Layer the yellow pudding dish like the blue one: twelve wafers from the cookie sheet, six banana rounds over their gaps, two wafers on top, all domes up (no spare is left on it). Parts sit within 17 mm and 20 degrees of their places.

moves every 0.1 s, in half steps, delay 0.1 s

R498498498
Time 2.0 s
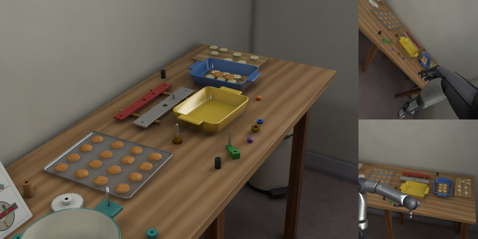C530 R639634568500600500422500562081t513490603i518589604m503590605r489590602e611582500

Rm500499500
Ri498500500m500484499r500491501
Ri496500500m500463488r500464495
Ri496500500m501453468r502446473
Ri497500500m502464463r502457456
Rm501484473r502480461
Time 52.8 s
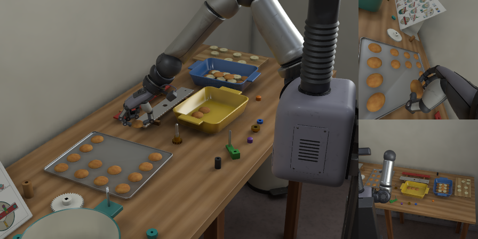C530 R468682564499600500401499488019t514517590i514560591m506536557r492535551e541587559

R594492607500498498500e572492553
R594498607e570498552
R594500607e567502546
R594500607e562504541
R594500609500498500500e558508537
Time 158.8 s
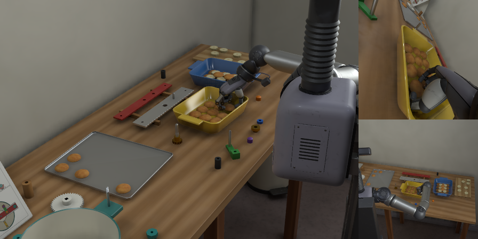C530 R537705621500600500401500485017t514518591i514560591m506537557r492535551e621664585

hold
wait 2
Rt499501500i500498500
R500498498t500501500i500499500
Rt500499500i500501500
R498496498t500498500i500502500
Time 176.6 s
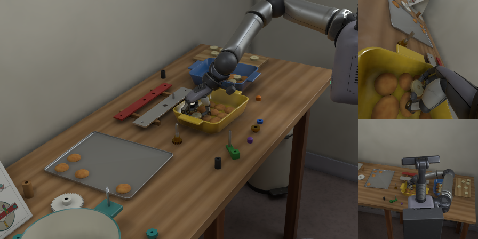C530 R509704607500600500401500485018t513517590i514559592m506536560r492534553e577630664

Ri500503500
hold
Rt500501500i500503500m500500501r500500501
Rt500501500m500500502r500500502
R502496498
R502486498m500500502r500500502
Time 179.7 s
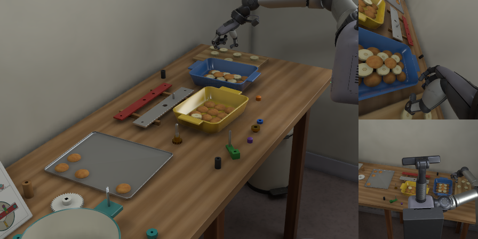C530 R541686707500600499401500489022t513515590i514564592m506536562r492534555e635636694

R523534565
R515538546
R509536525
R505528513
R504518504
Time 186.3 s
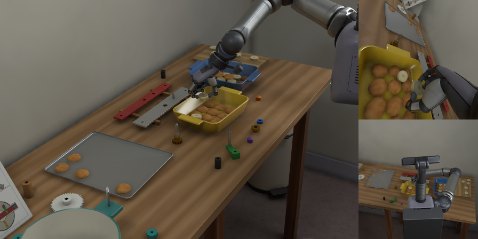C530 R515692616501600500401501485018t514517590i514559591m506536560r492534553e587623673

hold
hold
hold
R500508500
R502518500e498516504
R502532500
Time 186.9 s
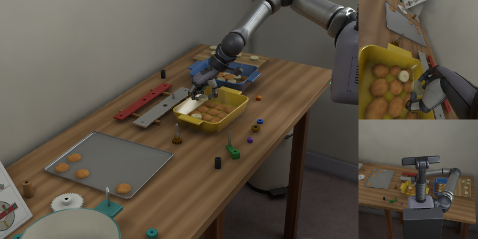C530 R515693616500600500401500485018t514517590i514559591m506536560r492534553e586624672

R502542498
R502546498500500502500
R502544498
R500536498
R500526498
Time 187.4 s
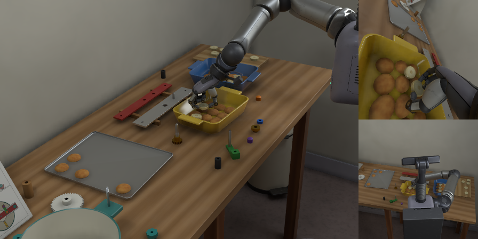C530 R515701616500600500401500485018t514517590i514559591m506536560r492534553e585628672

R500516498
hold
hold
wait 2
Ri500499500
Ri500499500
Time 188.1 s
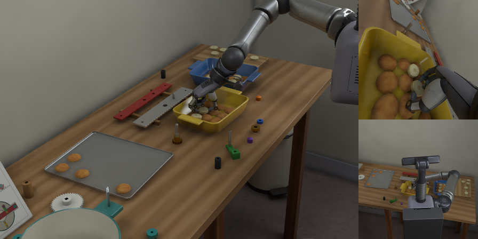C530 R515704616500600500401500485018t514517590i514559591m506536560r492534553e584630672

R500496498t500498500i500502500
Rt500497500i500503500
Rt500497500
Ri500503500
Rt499500500m500500502r500500502
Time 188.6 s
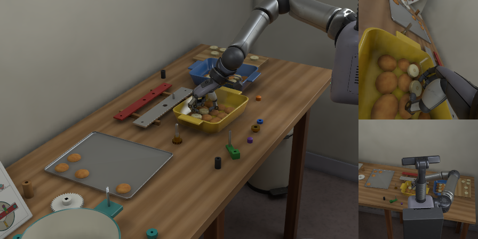C530 R515704616500600500401500485021t514515590i514561592m506536560r492534553e584630672

Rt500501500
R502498498r500500502
Rm500500501
R502490498r500500501
R500480498
R500462498
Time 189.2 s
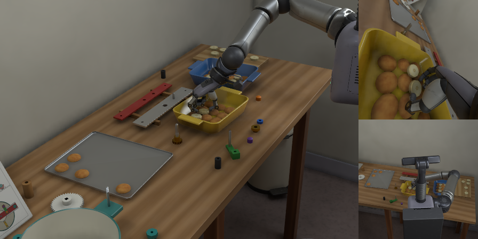C530 R515703616500600500401500485022t514515590i514563592m506536562r492534555e584630672

R500444498
R507428511e525468513
R519418530e545466527
R533424560e569472546
R546440590e592484561
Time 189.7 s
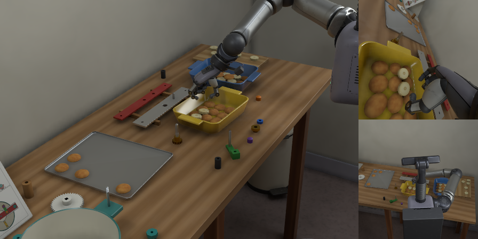C530 R517691619499600500401500485022t514515590i514563592m506536562r492534555e588624674

R558462609e605500566
R565480622500502498500e617514568
R568492627
R568496627
R570500627
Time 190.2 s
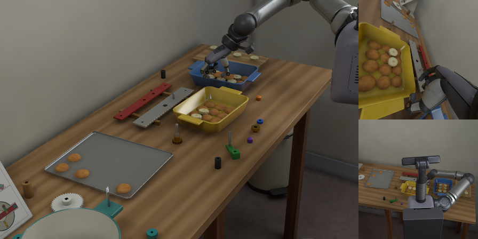C530 R528685642500600500401500486022t514515590i514563592m506536562r492534555e608624687

R568498627500502500500
R570500627
R570500627
R570500625
R572500625
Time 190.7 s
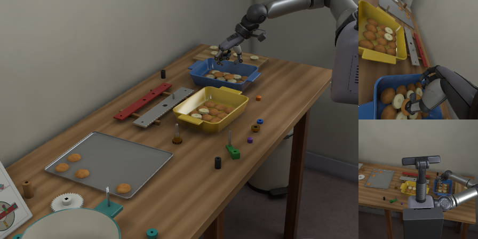C530 R541685668499600500401499487022t514515590i514563592m506536562r492534555e633633694

R572500625500502500500
R572500625
R572498625
R572500625502502498500
R570502623
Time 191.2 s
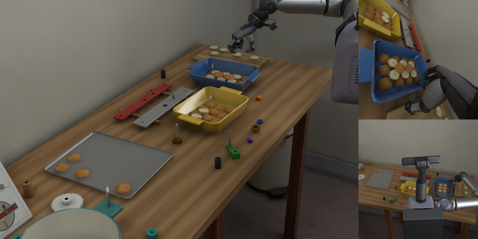C530 R555685694499600499401499488022t514515590i514563592m506536562r492534555e651645692

R569504619
R562512606
R556520593
R544530571
R532538552
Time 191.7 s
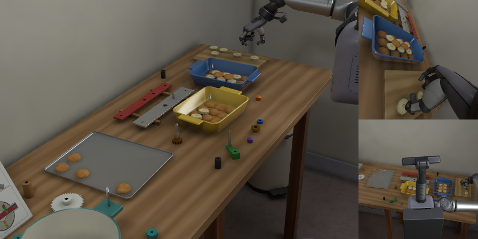C530 R568687717500600500401500489022t514515590i514563592m506536562r492534555e657650690

R520540533
R510534517
R505524507
R502512502500502500500
hold
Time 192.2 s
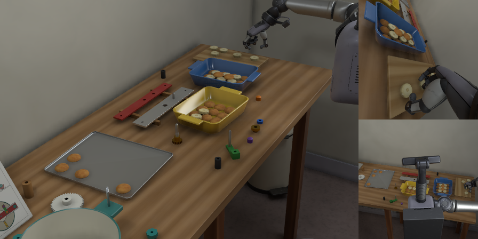C530 R572694723500600500401500489022t514515590i514563592m506536562r492534555e658651690

hold
hold
R498508498t500497500i499504500
R498516496t499495501i499505500
R496530496t499496500
R496538496
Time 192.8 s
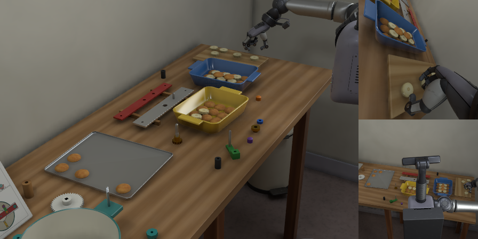C530 R572696723500600500401500490026t513513591i513566592m506536562r492534555e658651690

R496542496
R498540498
R498532498
R500524498
hold
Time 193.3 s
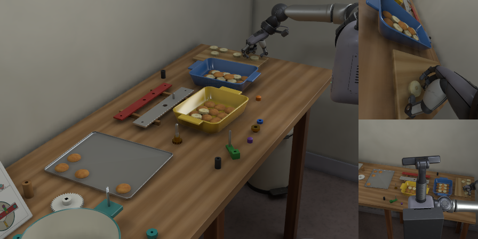C530 R571703722500600500401500489029t513511590i513568591m506536562r492534555e657651690

hold
hold
hold
Rt501505500i501495500
hold
hold
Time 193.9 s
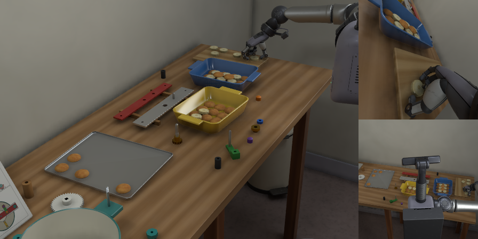C530 R571705722500600500401500489026t513513590i513566591m506536562r492534555e657651690

Ri500495500
Rt500502500
Ri500495500
Rt500497500i500498501
Rt500499500i500499500r500500499
Rm500500499
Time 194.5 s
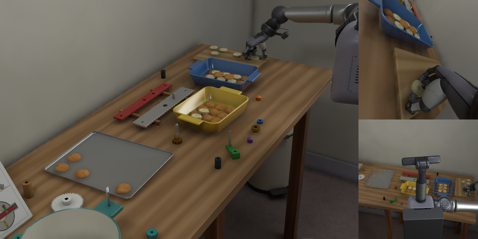C530 R571705722500600500401500490021t513515591i514560591m506536562r492534555e657651690

Ri500499500m500500498r500500498
Rt500501500
hold
Rt500501500i500498500
hold
Rt500501500
R498490498m500500499
R498476498t500501500
R496454496i500498500
R493436489
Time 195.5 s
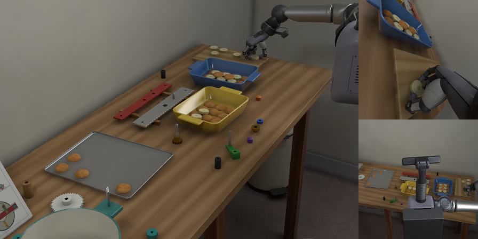C530 R571703722500600500401500489019t513516591i514560591m506536559r492534553e657651690

R483418474
R469412454
R452422428500498500500
R436440406
R428464387
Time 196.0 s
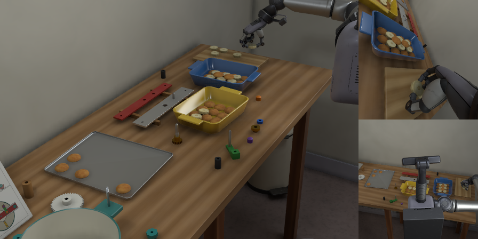C530 R566688714500600500401500489019t513516591i514559592m506536559r492534553e657650690

R423482378500498500500
R424494373
R426498371500498500500t500502499i500498499
R426498369
R428500369
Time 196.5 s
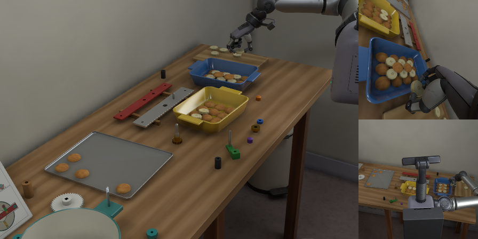C530 R551685690500600501401500488018t513517590i514559591m506536559r492534553e649643693

R431500367498498500500
R433498365e409452502
R435498366498498502500
R437500364500498502500
R439500362
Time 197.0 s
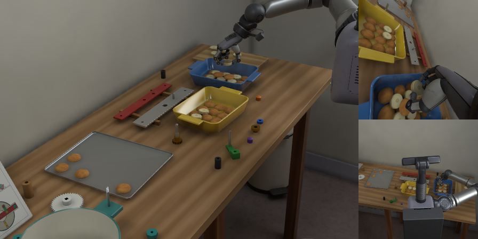C530 R538685664501600500401501487017t513518590i514559591m506536559r492534553e632633694

R441500362500498500500
R445500367
R450504375498498500500e392472455
R456510388
R465516403500498502500
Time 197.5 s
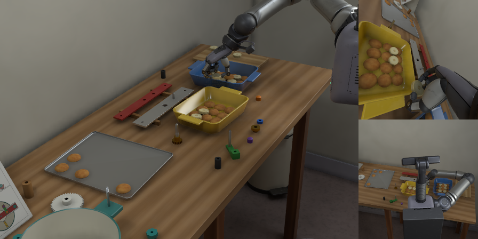C530 R526685638501600500401501486017t513518590i514559591m506536559r492534553e609623687

R473524422
R481530441
R488530462
R494526479
R499518490
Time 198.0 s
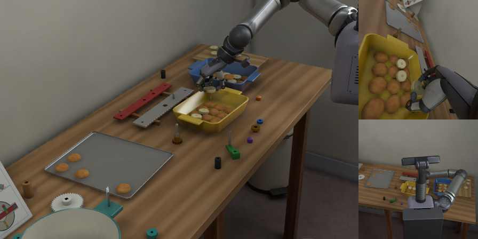C530 R522691625500600500401500485017t513518590i514559591m506536559r492534553e596622680

hold
hold
hold
hold
R500508498
R500518498
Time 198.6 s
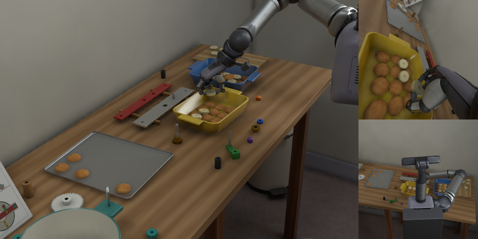C530 R522692624500600500401500485017t513518590i514559591m506536559r492534553e594623679

R500532498
R500542498
R500546498
R500544498
R500534498
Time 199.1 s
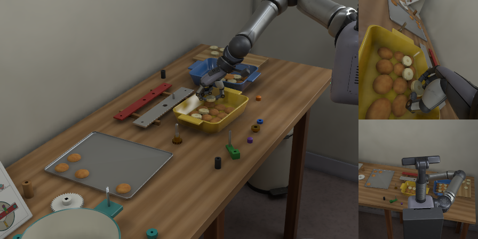C530 R522699624500600500401500485017t513518590i514559591m506536559r492534553e593626679

R502526498
hold
hold
R500502498
Re500510502
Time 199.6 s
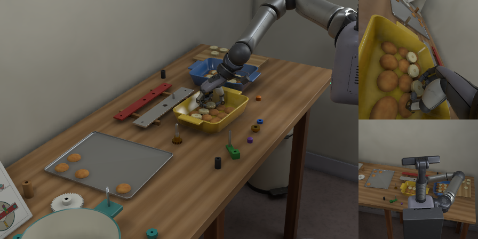C530 R522704624500600500401500485017t513518590i514559591m506536559r492534553e591629678

hold
R500498498
hold
hold
Ri500499500
Ri500499500
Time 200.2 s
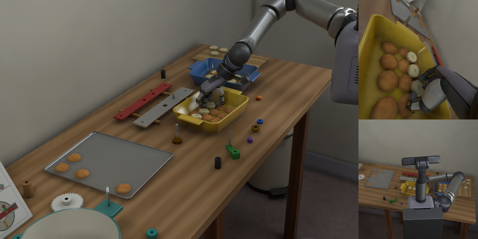C530 R522704624500600500401500485017t513518590i514559591m506536559r492534553e592630679

R500496498t500498500i500502500
Rt500497500i500503500
Rt500497500
Ri500503500
Rm500500502r500500501
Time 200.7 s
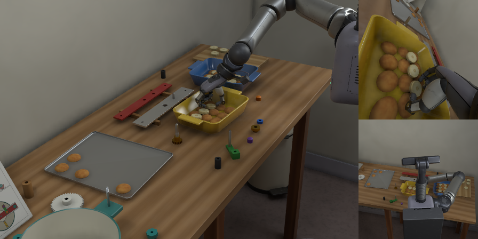C530 R522704624500600500401500485021t513515590i514562591m506536559r492534553e592630679

Rr500500502
R500490498m500500503
R500480498
R502462498
R502442498
